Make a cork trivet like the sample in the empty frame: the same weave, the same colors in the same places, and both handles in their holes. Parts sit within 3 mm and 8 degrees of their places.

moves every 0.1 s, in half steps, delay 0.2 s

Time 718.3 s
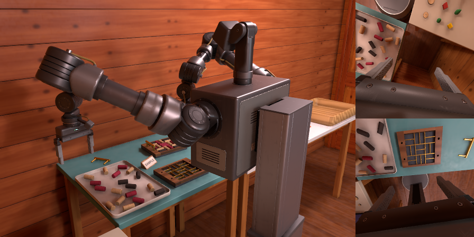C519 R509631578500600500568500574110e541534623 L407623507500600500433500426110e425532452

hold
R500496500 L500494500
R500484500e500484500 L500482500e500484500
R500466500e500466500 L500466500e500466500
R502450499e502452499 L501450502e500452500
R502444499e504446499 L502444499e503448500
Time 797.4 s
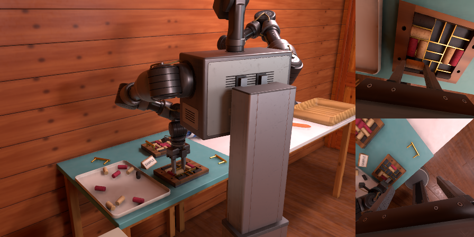C519 R556606616499600500598501518110e606510641 L499680586500600500576500565047e446584576

L500522500
L500518500
L500514500
L500512500
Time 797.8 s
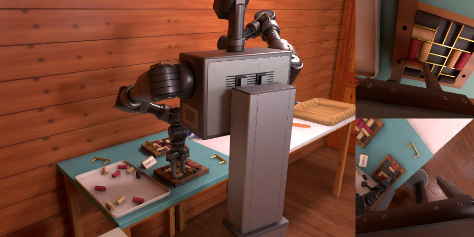C519 R556606616499600500598501518110e606510641 L499684586500600500575500566047e446586575

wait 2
L500504500
L500502500500500500510
L500500500500500500508
hold
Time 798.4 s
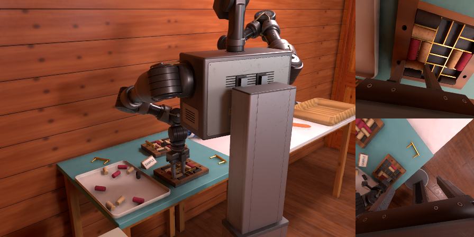C519 R556606616499600500598501518110e606510641 L499685586500600500575500566047e446587575

hold
L500498500
L499486498
L493474495
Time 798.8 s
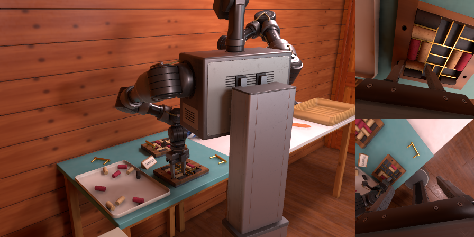C519 R556606616499600500598501518110e606510641 L499685586500600500575500566055e446587575

L478472482
L461482468500498500500
L440490451500490500500
L423494437500484500500
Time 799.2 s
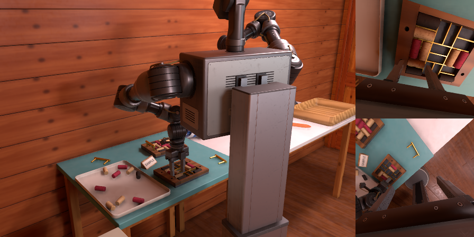C519 R556606617499600500598501518110e606510641 L496680584500600500575500566055e441584574

L409496427500476500500e411490428
L401498420499472498500e405486412
L396500417497468500500
L396500417500468500500
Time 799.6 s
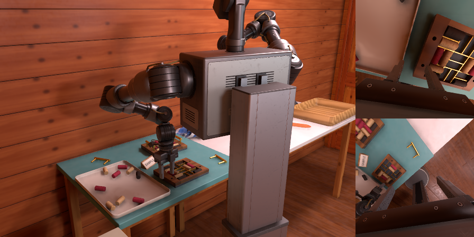C519 R556606616499600500598501518110e606510641 L481679571500600501566499575055e424582560

L397500419500470500500
L397498419500470500500
L399498420500472500500
L404500423500474500500e450470366
